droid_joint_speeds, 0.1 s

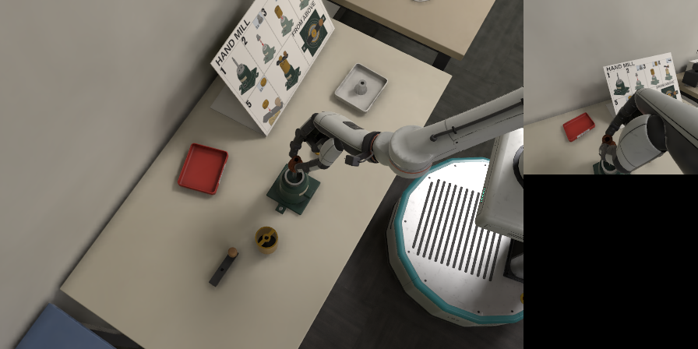R joints -32 7 117 -79 39 137, 657 252 1015, 47 40 -78, 66 -75 1, 6, tips 22 47 176, 22 85 177, 9 64 89, -14 60 80, -31 60 72. Torso joints 463. Camera 540 695 2119, 16 -32 -94, -93 -36 -3

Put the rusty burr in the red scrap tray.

[0.04, 0.17, -0.44, 0.30, 0.23, -0.45, 1.00, 0.000, 0.000, 0.000, 0.000, 0.000, 0.000, 0.000, 0.000, 0.000, 0.000, 0.000, 0.000, 0.000, 0.000, 0.000, 0.000]
